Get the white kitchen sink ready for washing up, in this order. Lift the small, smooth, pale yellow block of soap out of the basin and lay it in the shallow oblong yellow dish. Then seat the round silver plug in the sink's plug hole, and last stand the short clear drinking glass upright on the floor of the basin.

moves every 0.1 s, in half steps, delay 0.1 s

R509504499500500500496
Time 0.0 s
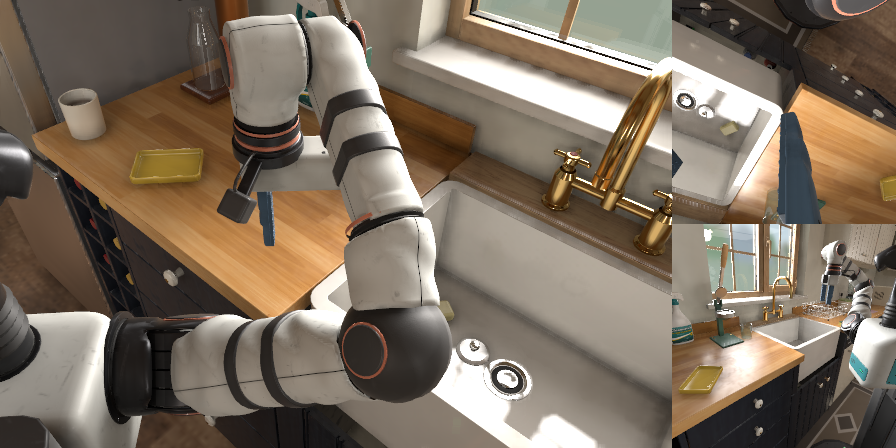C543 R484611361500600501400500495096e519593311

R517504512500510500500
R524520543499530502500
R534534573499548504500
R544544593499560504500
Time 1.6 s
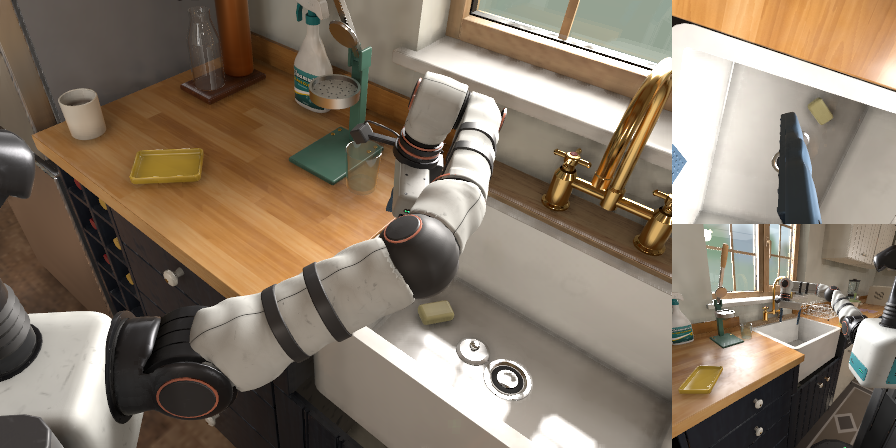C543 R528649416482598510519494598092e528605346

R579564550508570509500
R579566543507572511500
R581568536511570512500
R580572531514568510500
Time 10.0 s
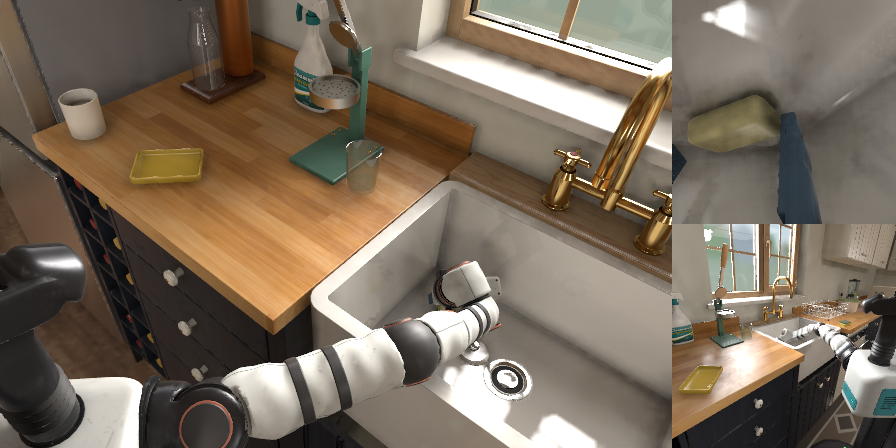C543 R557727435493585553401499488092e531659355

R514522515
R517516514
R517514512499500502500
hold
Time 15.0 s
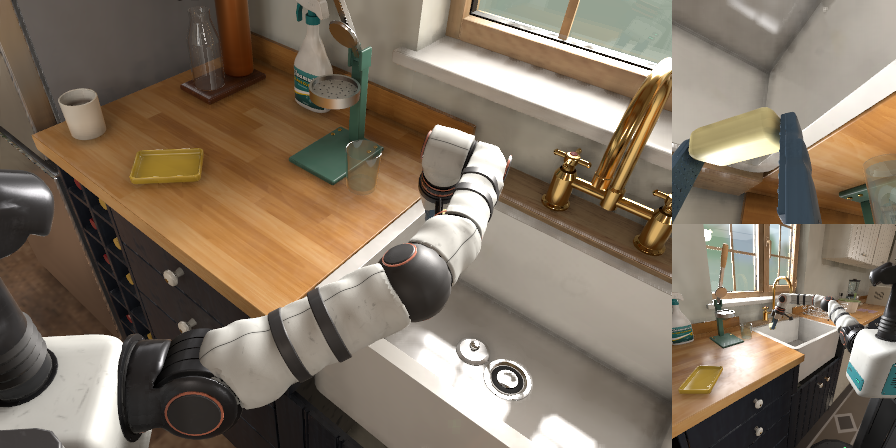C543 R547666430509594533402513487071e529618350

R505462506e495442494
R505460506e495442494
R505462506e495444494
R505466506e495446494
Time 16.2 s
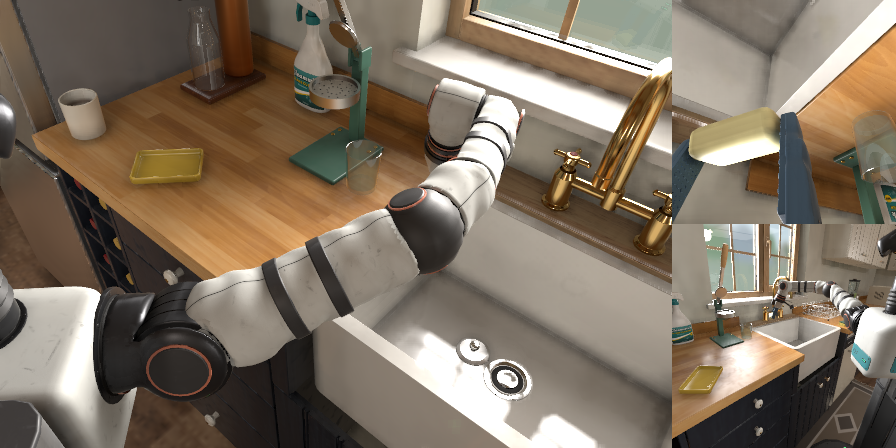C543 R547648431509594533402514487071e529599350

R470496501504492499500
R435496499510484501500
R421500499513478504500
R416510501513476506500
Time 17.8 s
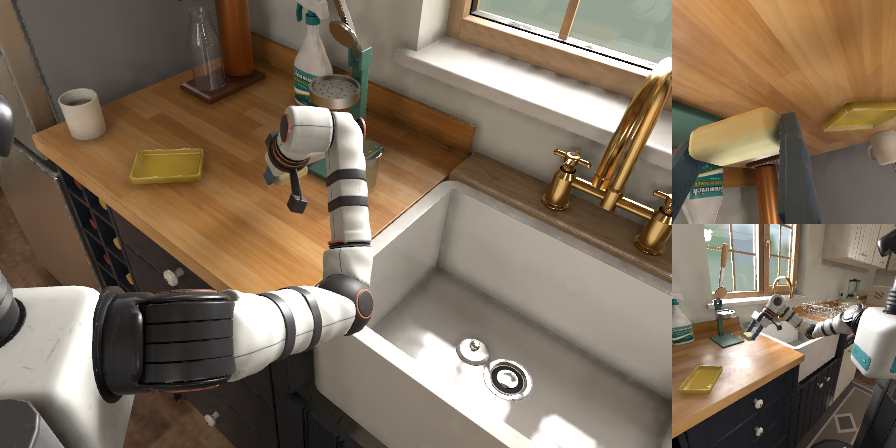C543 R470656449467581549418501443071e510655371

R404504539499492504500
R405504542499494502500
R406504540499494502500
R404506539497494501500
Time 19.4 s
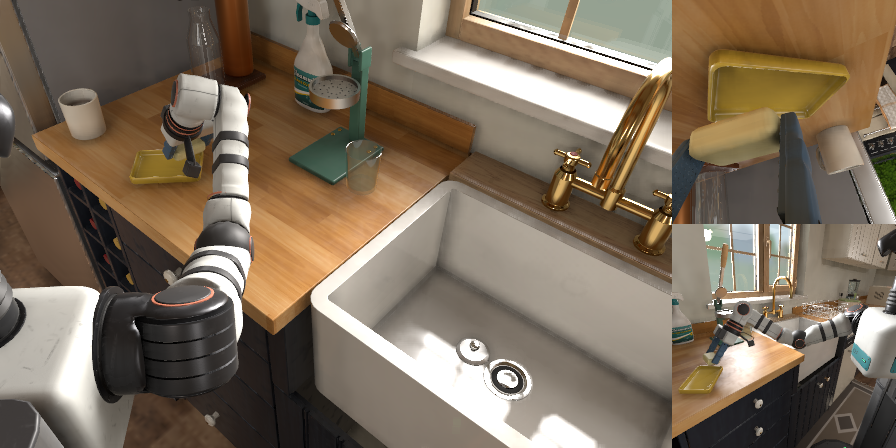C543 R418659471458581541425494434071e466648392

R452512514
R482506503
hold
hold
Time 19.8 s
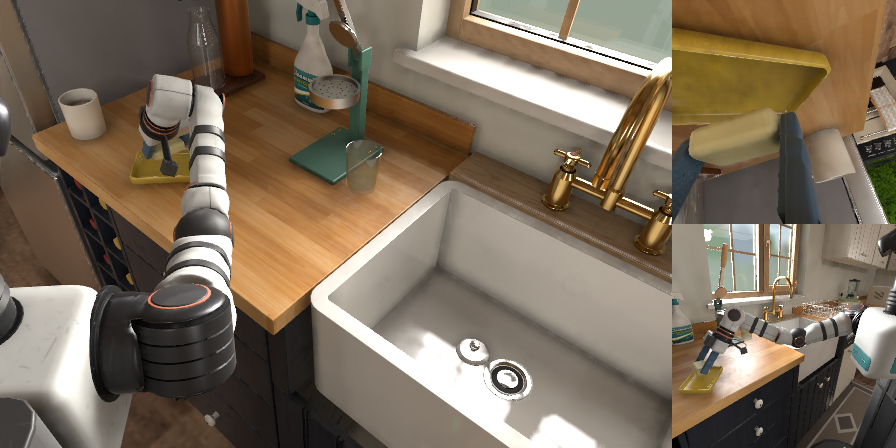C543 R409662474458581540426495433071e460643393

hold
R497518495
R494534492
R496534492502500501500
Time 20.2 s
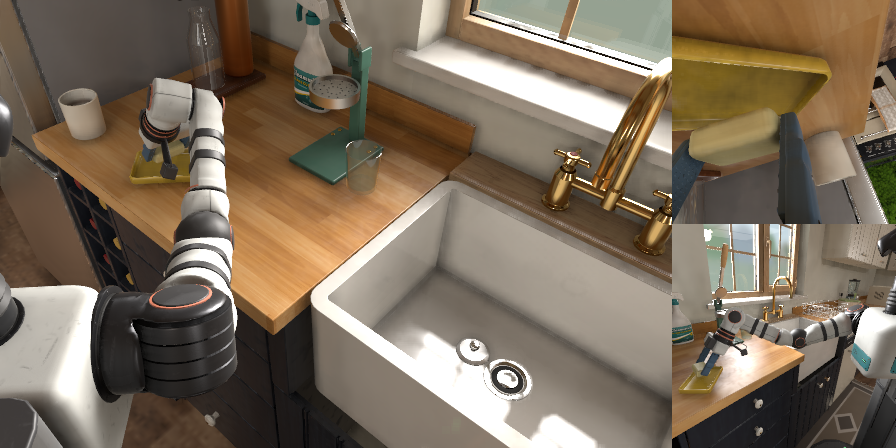C543 R409664473458581541425495434071e459644393

R499528496
R503522497
R503516497499500502514
R503508497499500502513
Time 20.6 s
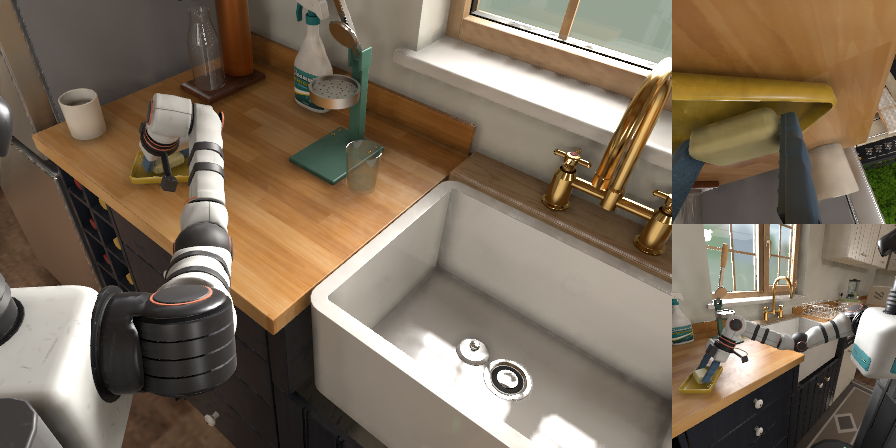C543 R408670473458581541426495433071e459648391

hold
hold
R504502499
hold
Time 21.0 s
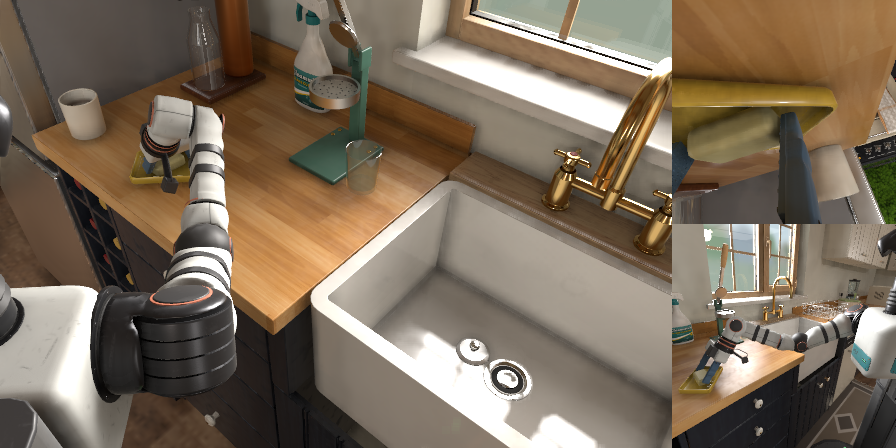C543 R408670473457581541426494433084e459649391

hold
hold
R507470485
R519440472
R557442465503498497500
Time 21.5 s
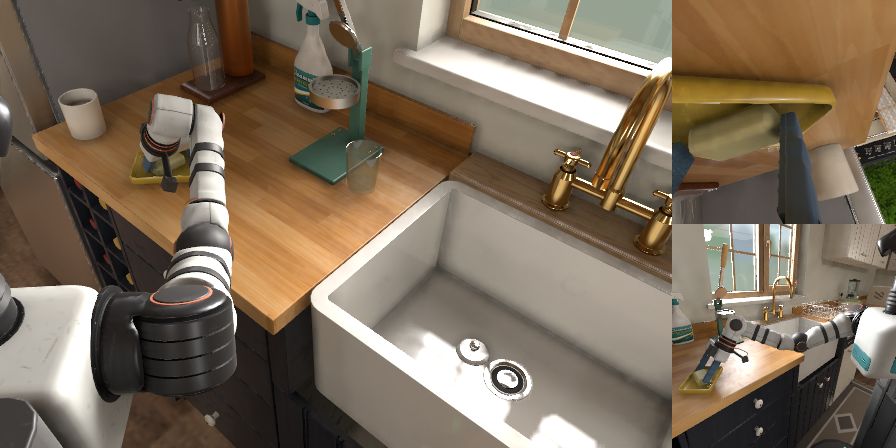C543 R408668472457581541426494433084e459649391

R597462465503492490500
R621484468502490488500
R627500470502490488460
R625508469504490487460
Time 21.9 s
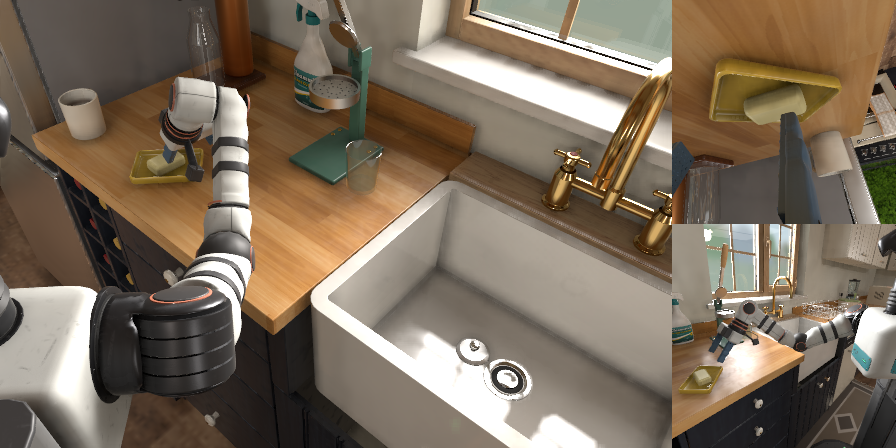C543 R426658465461582542428501430084e469653390

R623512467503490484460
R623514467501490484460
R624516465501490484500
R626518464500490481500
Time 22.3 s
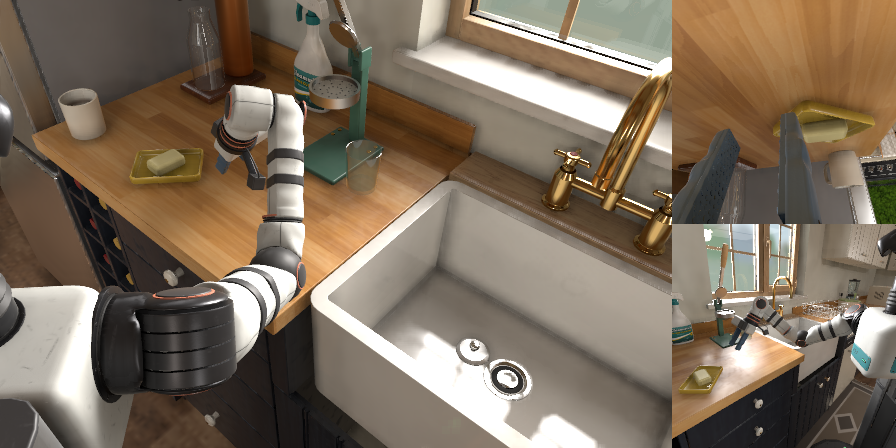C543 R452659458467585542434511426038e488656385

R625518461498490480500
R623516461496490480500
R624516457494490479500
R623514454492490479500
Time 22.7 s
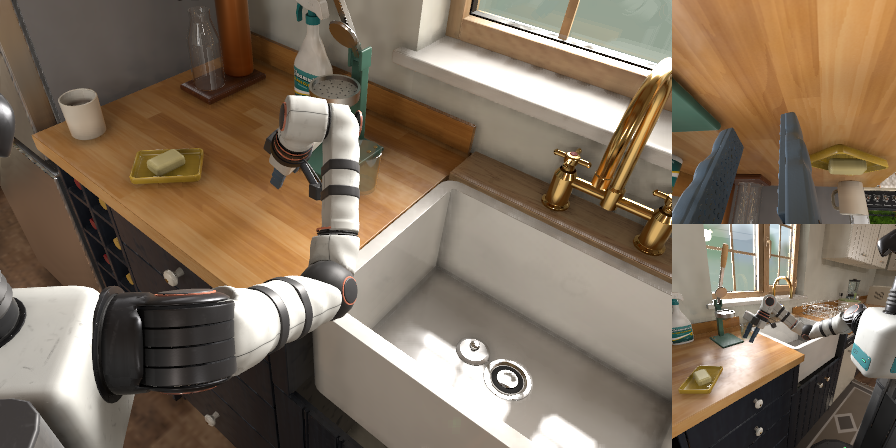C543 R479661450476589539441519421038e506654375

R621514454491492476500
R620514449489492476500
R618514449486490477500
R619518447482490476500
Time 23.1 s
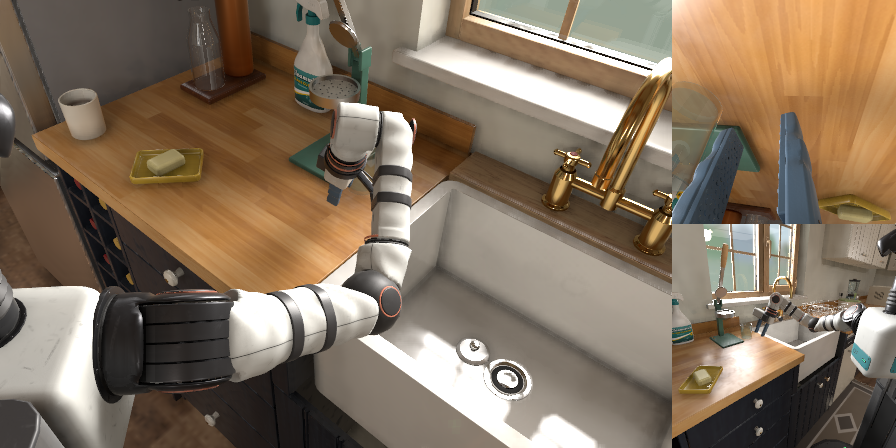C543 R506663440490594533450524417038e520647364

R617522446481490473500
R613532447479490475500
R610546448479490475500
R600566454479490475500
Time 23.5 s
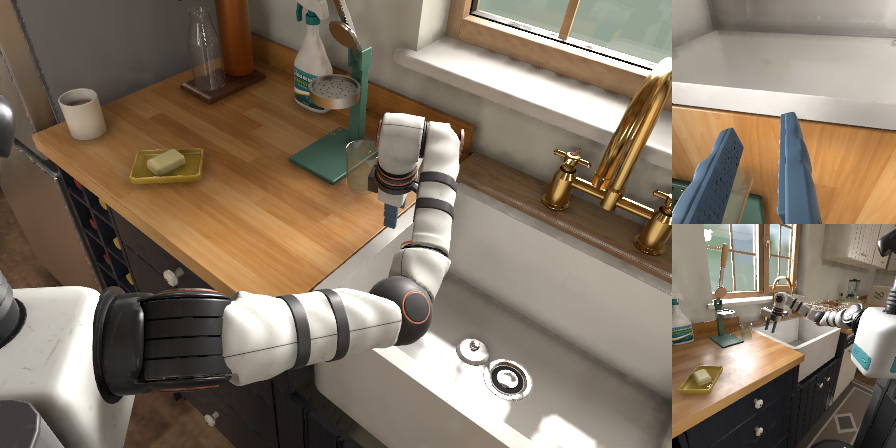C543 R531667428507598519461520410038e528640356

R590582461478490476500
R580590464480490477500
R575594467484488478500
R571598466486488479500
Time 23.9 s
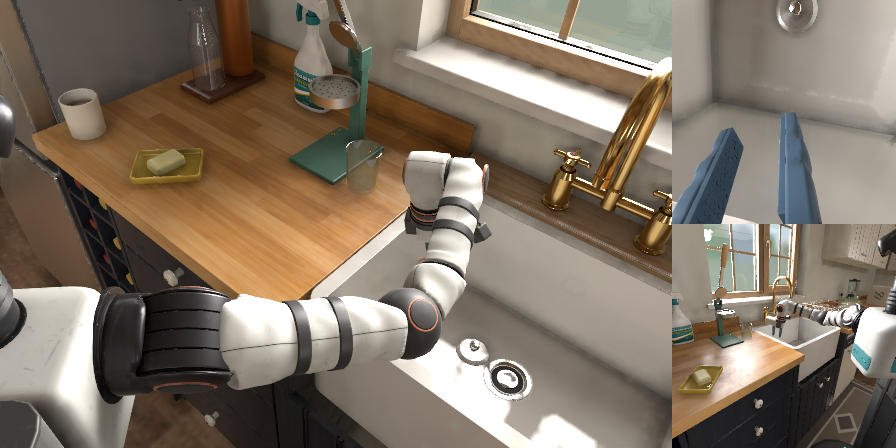C543 R551684417523597504472511405038e529640351

R567600466488488479500
R564598468489488480500
R560596468491488481500
R550582474495490484500
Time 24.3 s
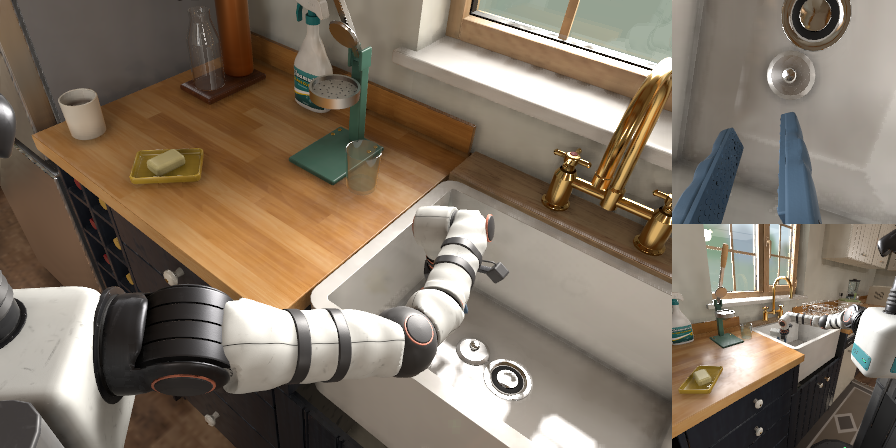C543 R565705408538592496482503402038e528646349

R539564483497492489500
R525538495
hold
hold
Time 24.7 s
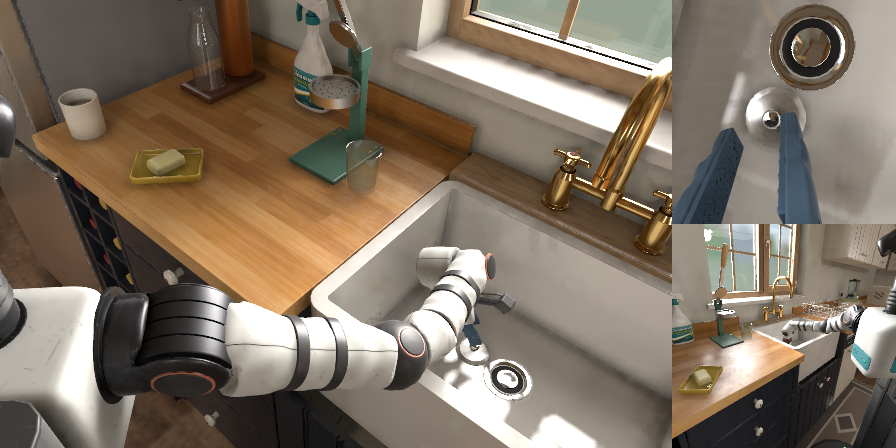C543 R572718402546589495489500401038e526651348

hold
hold
R510506507500500500500
R514516509
R519534508
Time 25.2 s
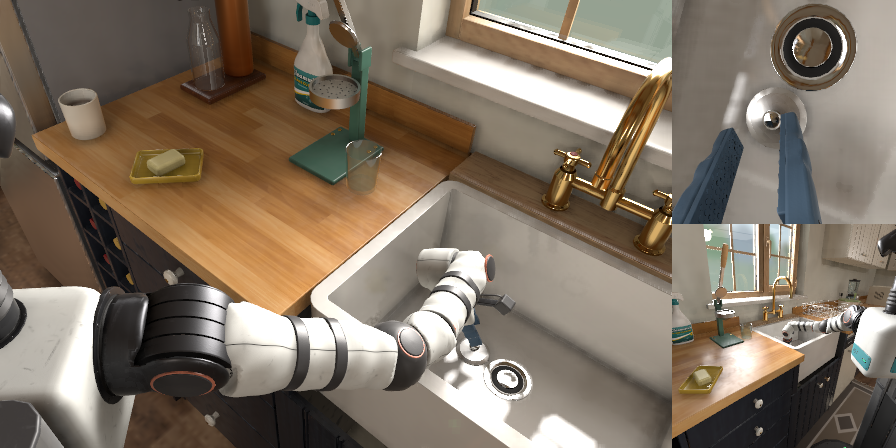C543 R572718402546589495489501401038e525651348

R522542509501500498500
R520540510
R519534508
R519526508
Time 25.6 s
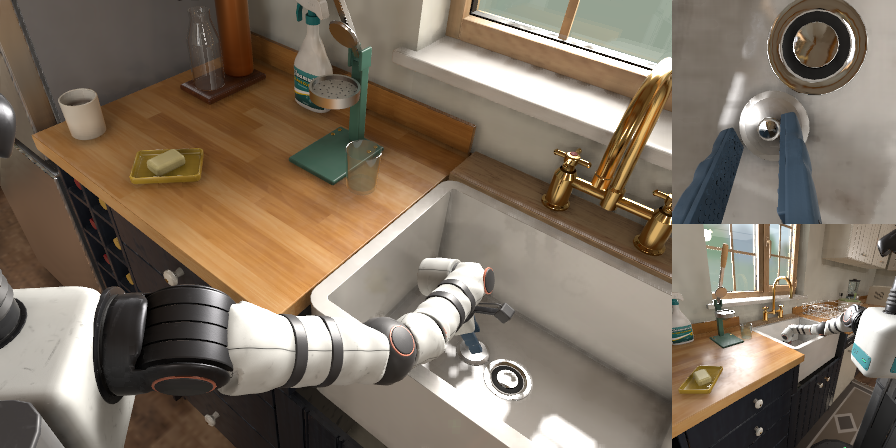C543 R574725402546589495489500401038e522655352

R518518510500500500462
R517512514
R517508514
hold
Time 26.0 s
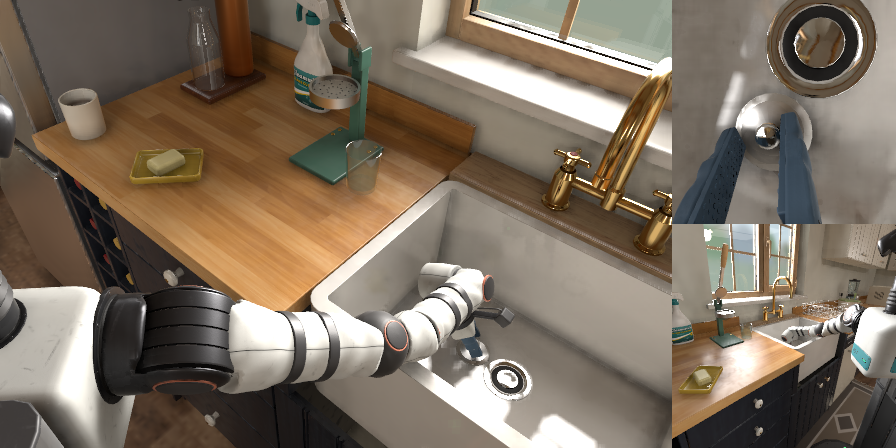C543 R574728403546589495489500401027e521655355

hold
hold
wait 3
R516508509
hold
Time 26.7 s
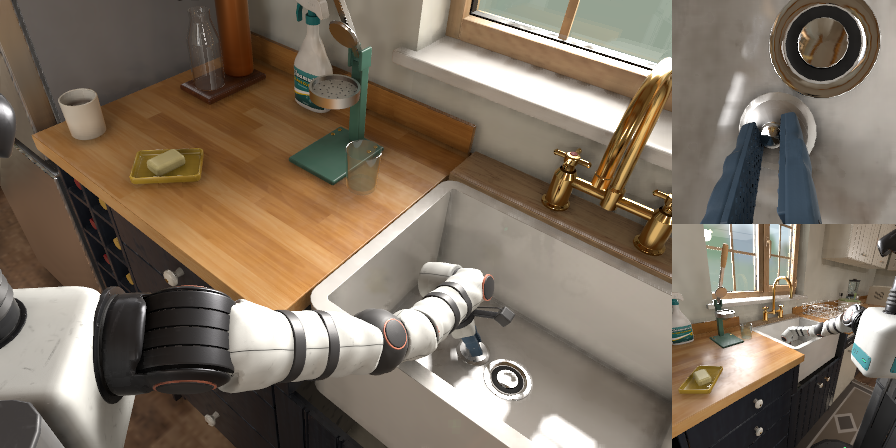C543 R575728403546589495490500401019e520655355

R516508509
hold
hold
R514478509
R515450505
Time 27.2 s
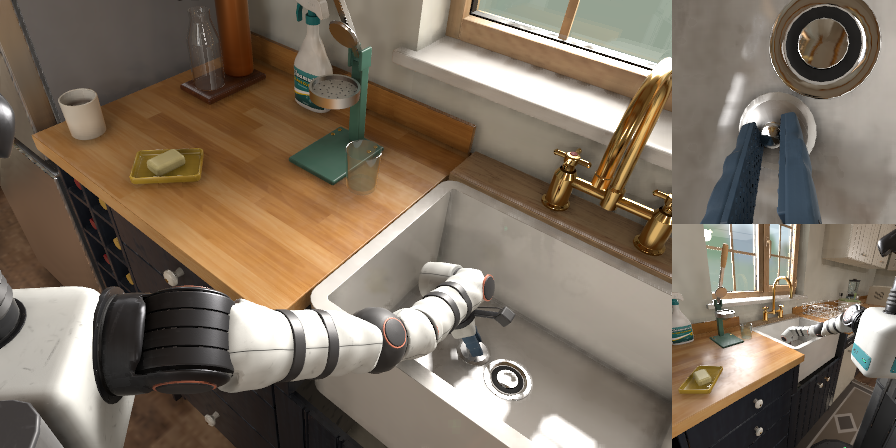C543 R575728403546589495489500401019e520655356

R527444487500496500500
R542452471500490500500
R557484459499484502500
R567518454499482502500
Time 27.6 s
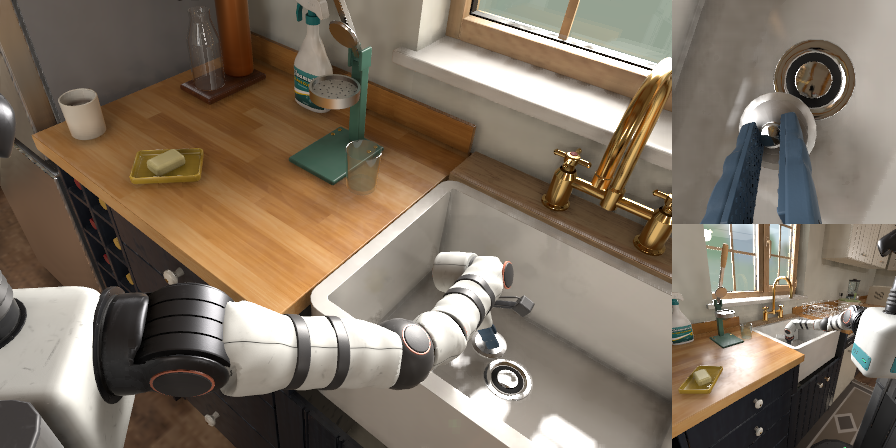C543 R580715398547588498495501400019e527649346

R565532459500484500500
R555530471501488498500
R540520487
hold
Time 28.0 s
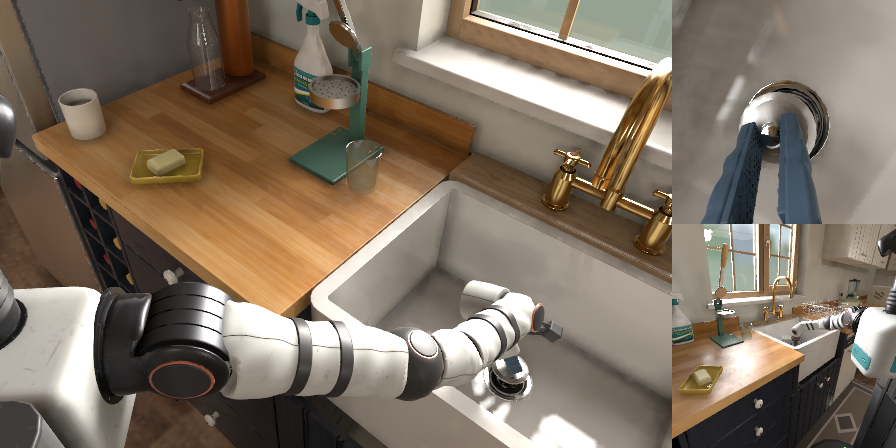C543 R589721388546589503506500400019e529647342

hold
hold
R521520507
R521536507
R523536507
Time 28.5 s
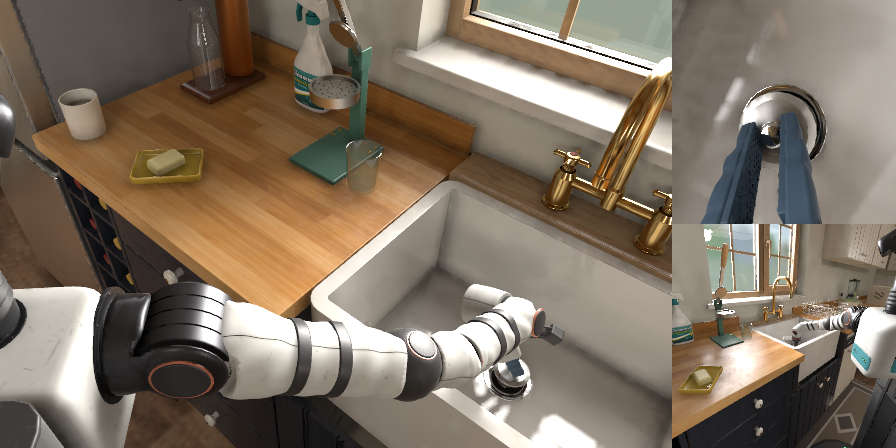C543 R589722388546589503506500400019e528648342

R522530509
R522524509
R523520507501500498515
hold
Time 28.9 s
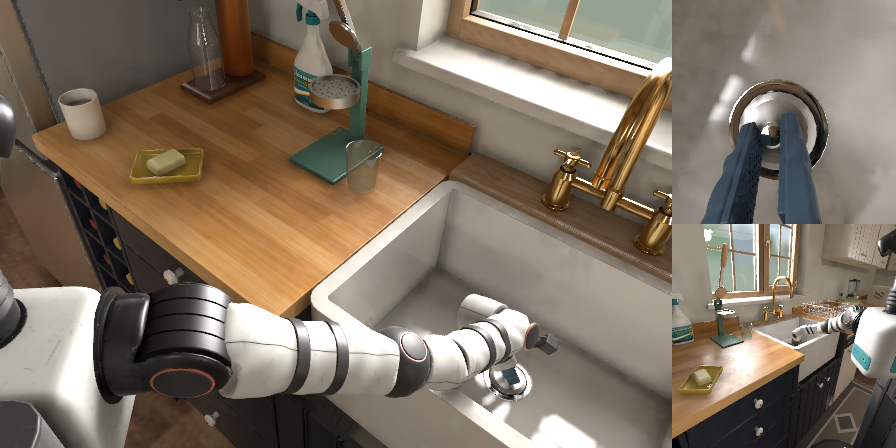C543 R589728387547588503506500400019e526652346

hold
hold
hold
R522508509
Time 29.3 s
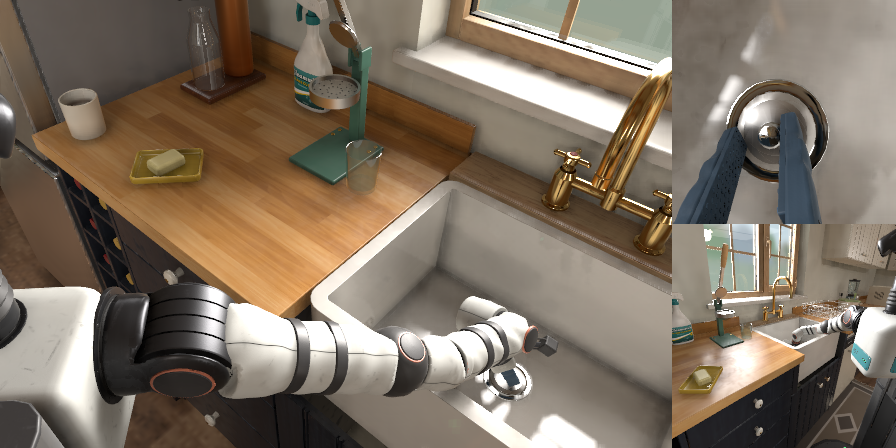C543 R589729387547588503507500400034e526652346

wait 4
R524508510
hold
R524508510
hold
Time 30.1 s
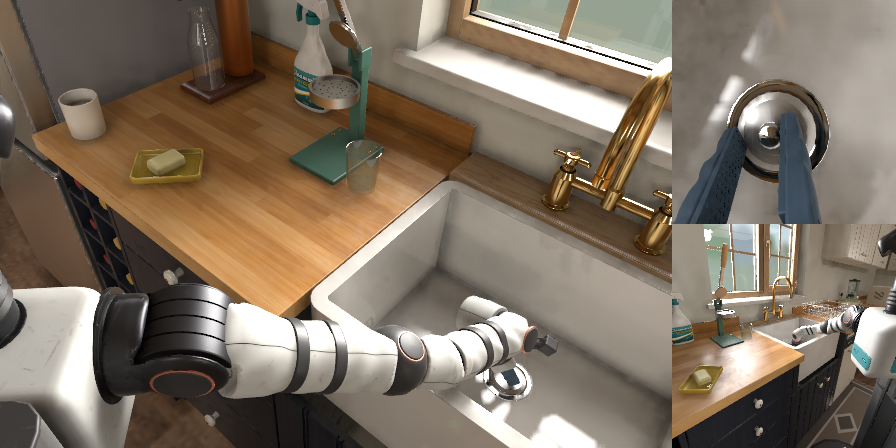C543 R589729388547588503507500400034e525652347

hold
R520490502
R512472502502502501500
R491462522504508508500
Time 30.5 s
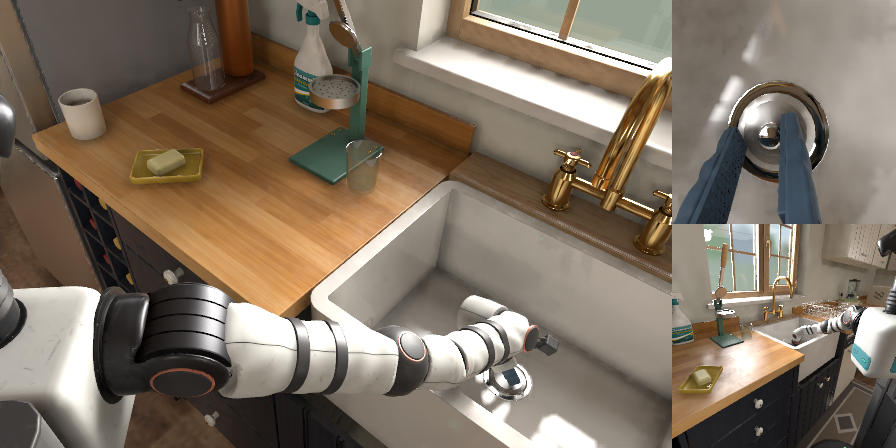C543 R589727387547588503506500400034e526651345

R475454547504518514500
R467450567507524519500
R464446577511526520540
R464440577512526523540
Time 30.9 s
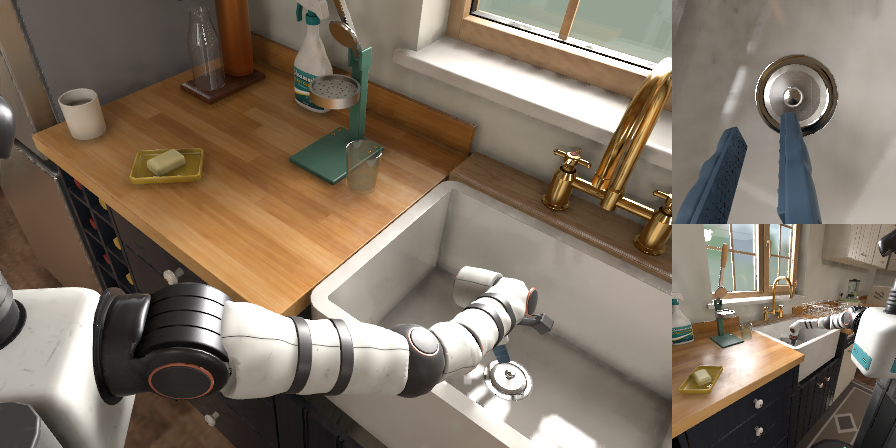C543 R581716394539592502495504400034e529646343

R462436574512524523540
R461434572514524521540
R460432569514524521526
R458430569514522523500
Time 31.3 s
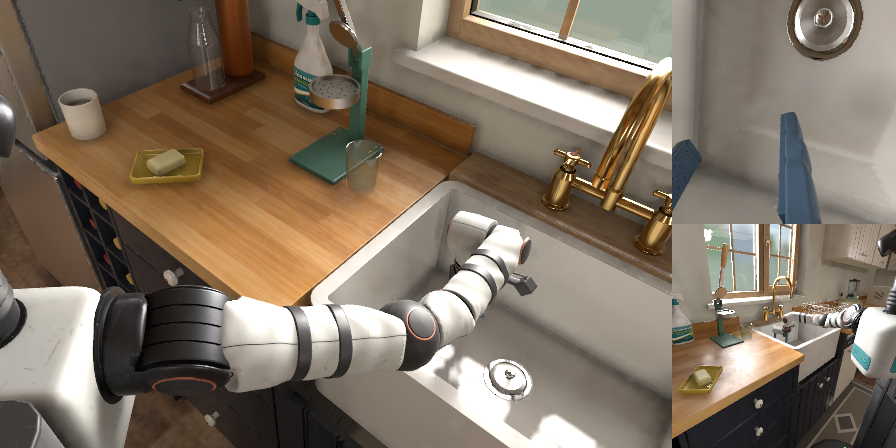C543 R570702409524597505475511404084e529643350

R456428568514522521500
R457428564514522521500
R455428564516520522500
R453428565516520522500
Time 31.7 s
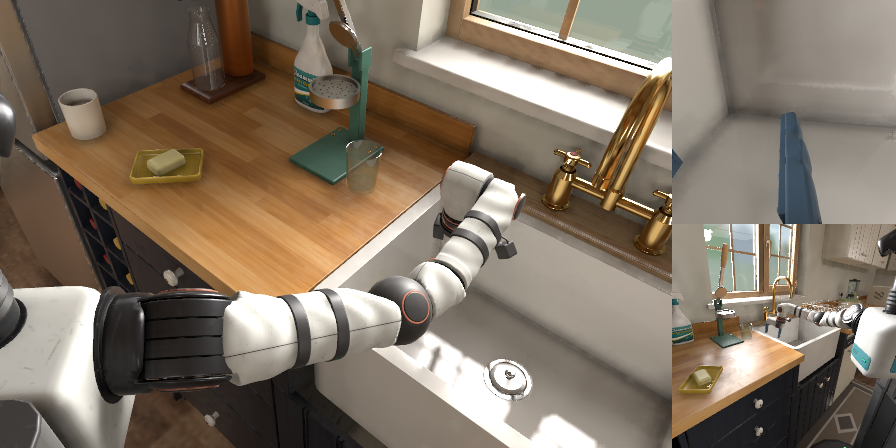C543 R558685422509599513457515411096e527640358

R451428564514520521500
R449428564514520521500
R447430563514520521500
R443434562512520521500
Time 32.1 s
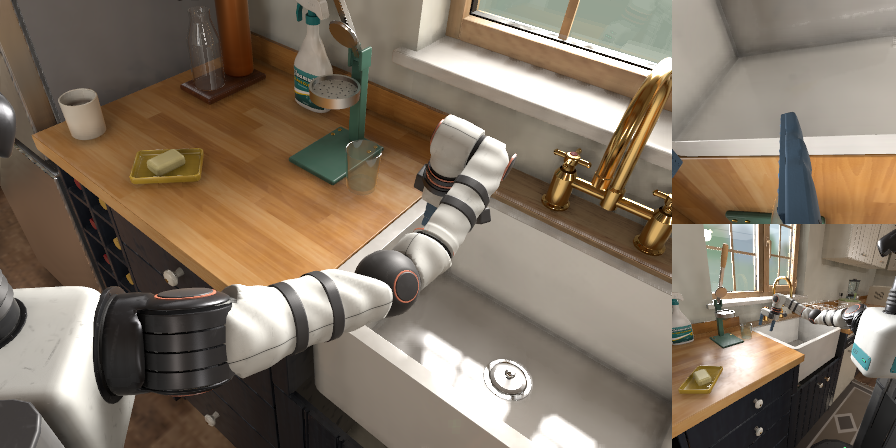C543 R545669436497597524441517421096e523636366

R441436561512520521500
R437438560510518522500
R432442558508518521500
R426454557503518518500
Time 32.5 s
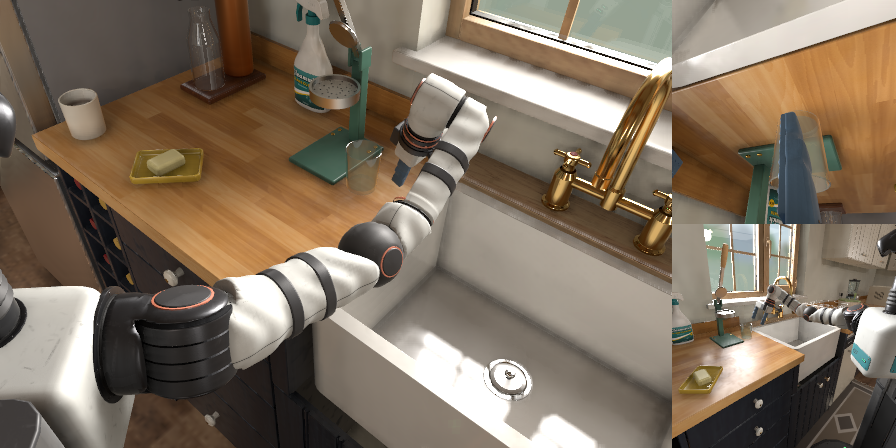C543 R530654448486593533427513433096e518632375

R422468549497516516500
R426486538494514513500
R440502525493510508500
R469506513494504505500
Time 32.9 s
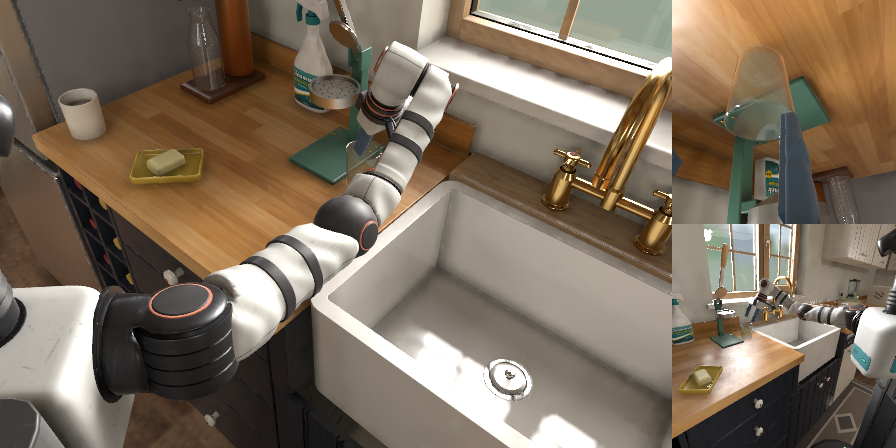C543 R512647458480592535418503443096e510629383

hold
R505502504499498502500
hold
R503502503
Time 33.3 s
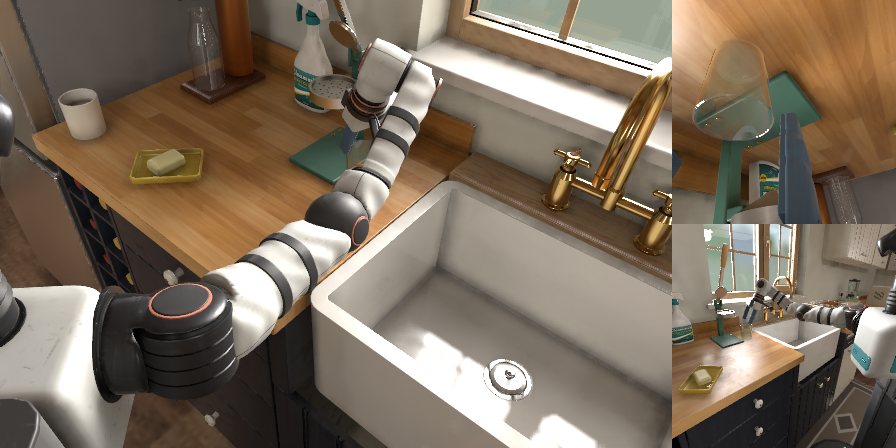C543 R508647459478592533417500445096e508629385

hold
hold
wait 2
R503500503
R503498503
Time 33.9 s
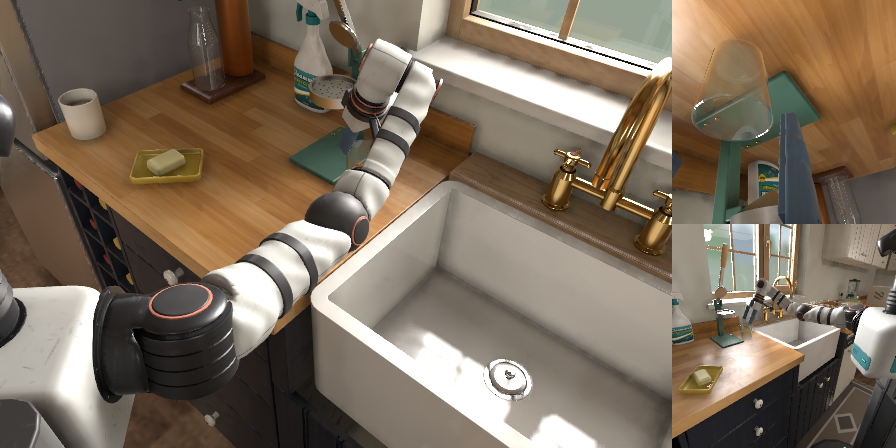C543 R508647459478592533417500445096e508629385

hold
hold
hold
R502526507
R501550511
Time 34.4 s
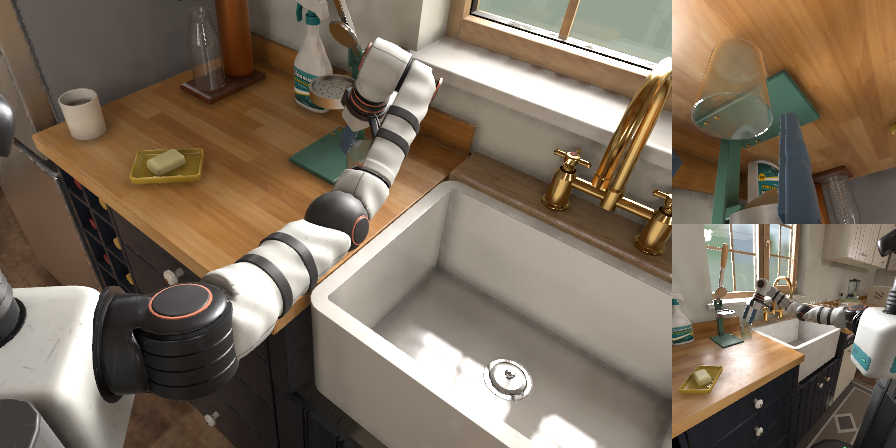C543 R508647459478592533417500445096e508628385

R501554511
R501546509
R501538509499500497500
R502530507
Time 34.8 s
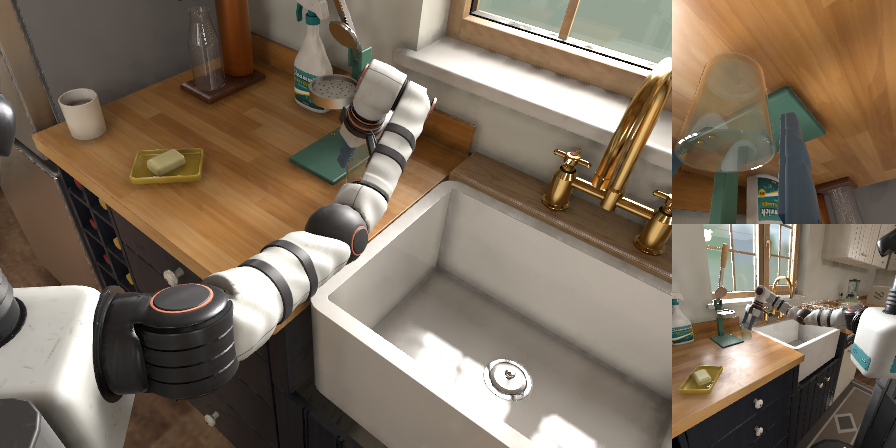C543 R507657461478592532417500445096e508634384

R502524507
R505518506500500500464
R510510507
R514504510
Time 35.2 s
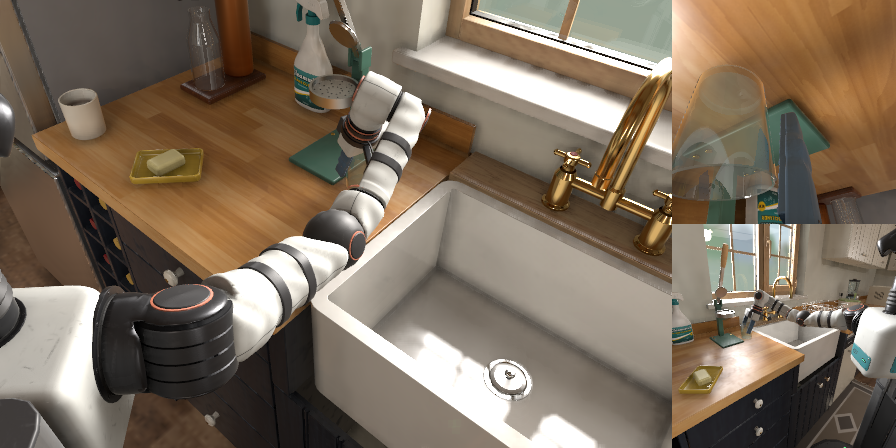C543 R506662462479592532417500445094e507636384

R510502507
hold
hold
hold
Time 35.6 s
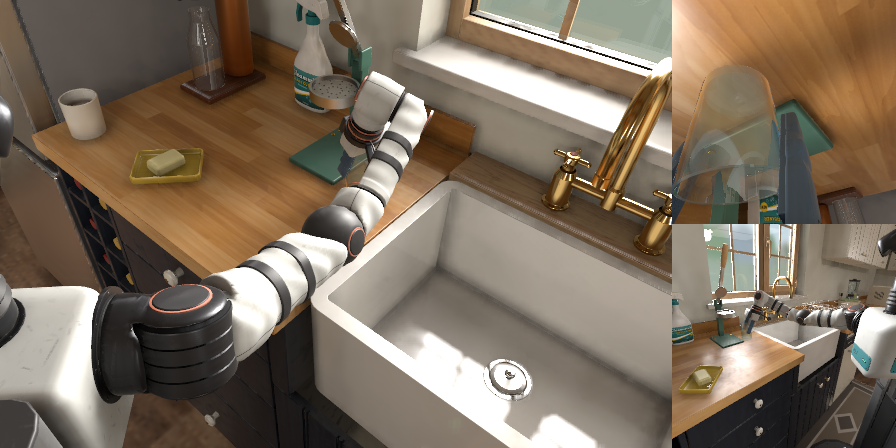C543 R507663462479592532417500445070e507634384

hold
R509472505
R516442501500502500500
R543438484502510501500
R569454465502518501500
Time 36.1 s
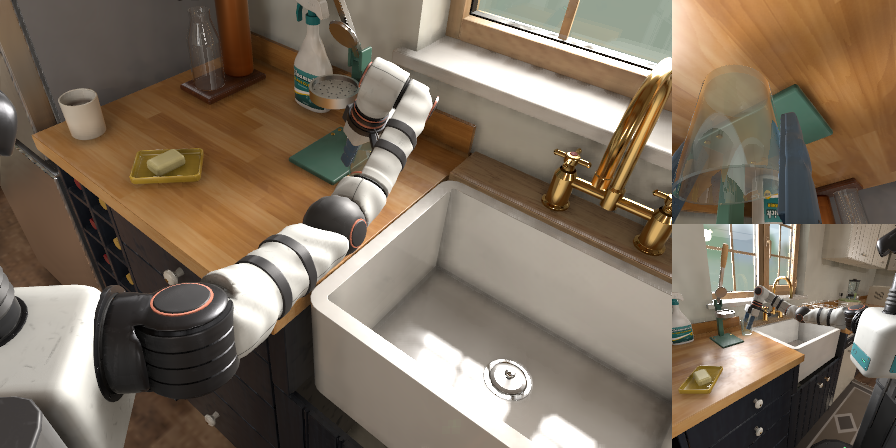C543 R510655462479592532416500446070e507631385

R587478456500522500500
R592498453498524499500
R590512453499524497500
R588518452501524498500
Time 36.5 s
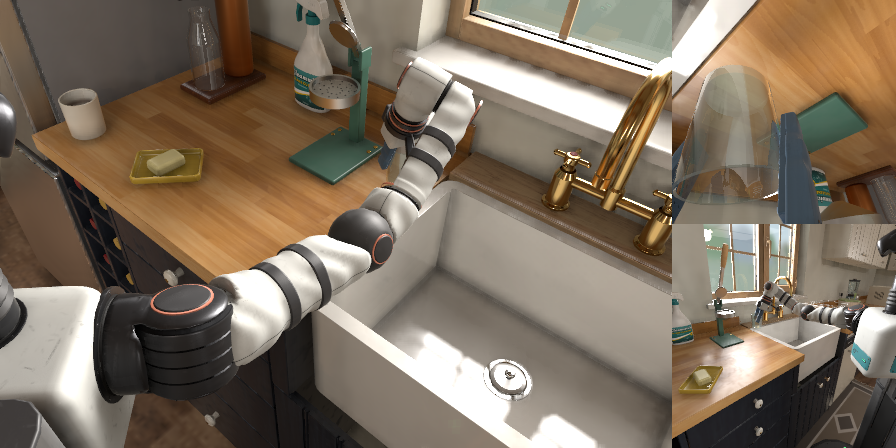C543 R528651451486592536407500463070e516630378

R589526450501526498500
R586534451499526497500
R578550457499526497500
R569564467498526499500
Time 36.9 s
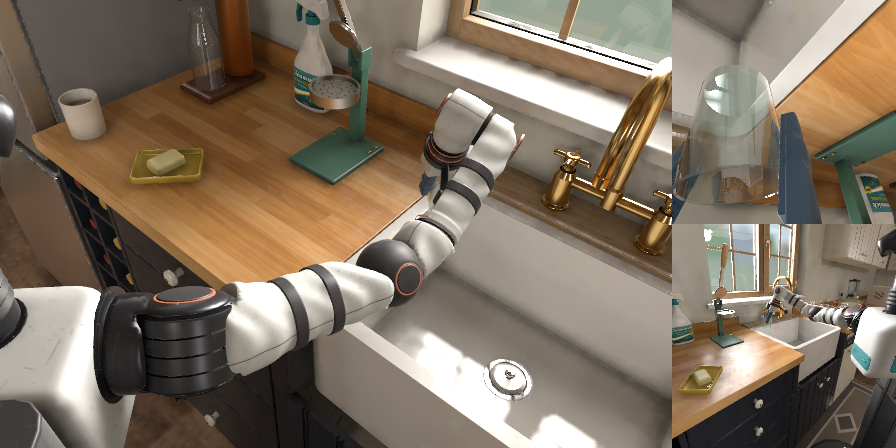C543 R546658439495592538402502482070e524633366

R558578474497524501500
R548586479497524501500
R542590479500524500500
R538590480502522501500
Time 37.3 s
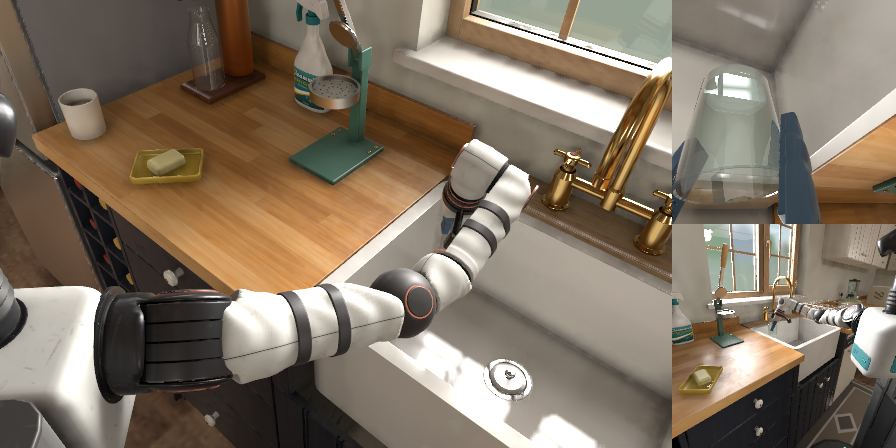C543 R556676432501593537400501501070e528637357

R536590478500522500500
R535590473500524500500
R534590471503522499500
R533586468503520499500
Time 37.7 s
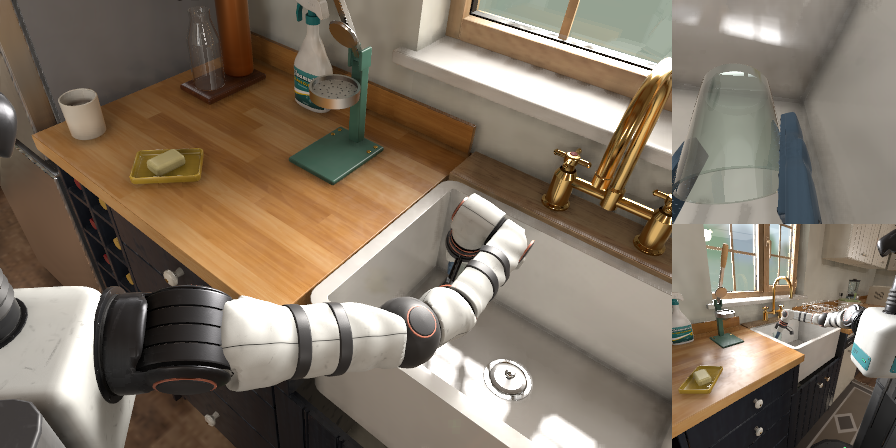C543 R561696425506593537402500518070e529643350

R529576473501516498500
R527560481501512496500
R523534493501508496500
hold
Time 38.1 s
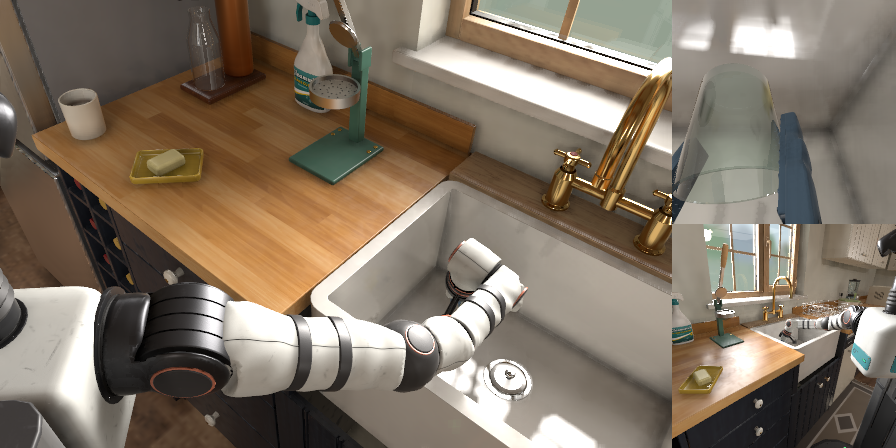C543 R564711418511592537404500528070e528647345

hold
hold
R517520507500500500500
R517538507
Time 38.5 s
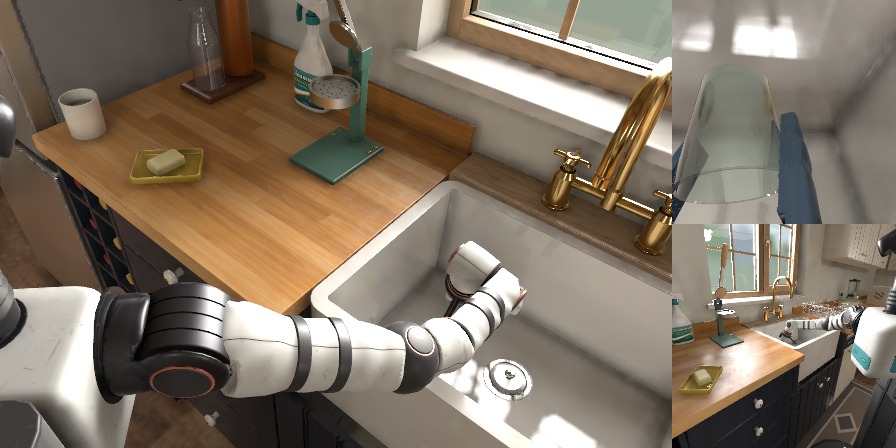C543 R564712418511592537404500528070e528648344

R519538508
R519532508499502497500
R517524505
R519518506500500500526
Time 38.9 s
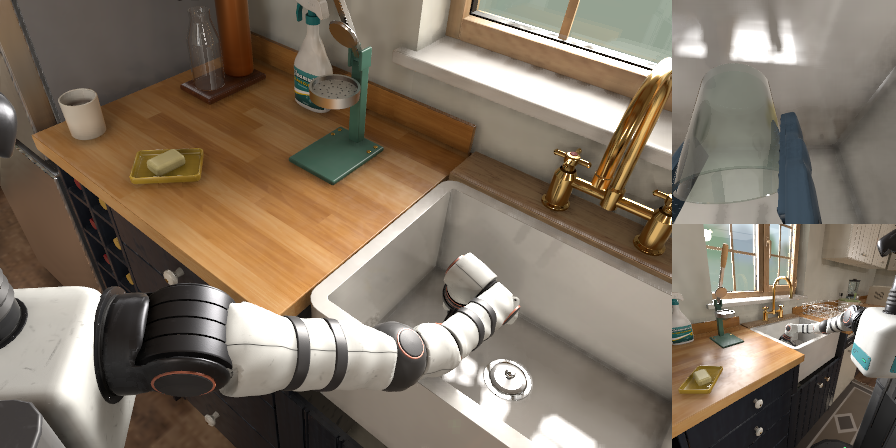C543 R564719418511592537404500528070e525652348

R517514507500500500500
hold
hold
hold
